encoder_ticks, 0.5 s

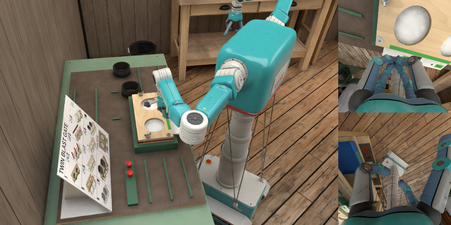R joints 26 107 -19 134 -73 83 50, 288 -399 213, 0 0 -100, -99 11 0, 27, tips 0 -20 111, 96 0 108, 0 21 111, -95 0 110. L joints -23 87 27 138 -81 95 55, 221 414 161, -9 -9 -99, 96 25 -11, 5, tips 0 9 122, 9 0 122, 0 -9 122, -7 0 122. Torso joints 479. Base. Camera -357 1322 1135, 40 -63 -67, -84 -55 2
2349,3268,1832,3571,1220,2990,2623,27,0,-20,111,96,0,108,0,21,111,-95,0,110,1784,3033,2358,3616,1130,3125,2674,5,0,9,122,9,0,122,0,-9,122,-7,0,122,479,0,0,2048

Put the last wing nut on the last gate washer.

2347,3266,1831,3572,1215,2988,2624,27,0,-21,111,96,0,109,0,20,111,-97,0,108,1671,2941,2543,3664,1084,3191,2692,0,0,8,121,7,0,121,0,-6,121,-6,0,121,482,0,0,2048
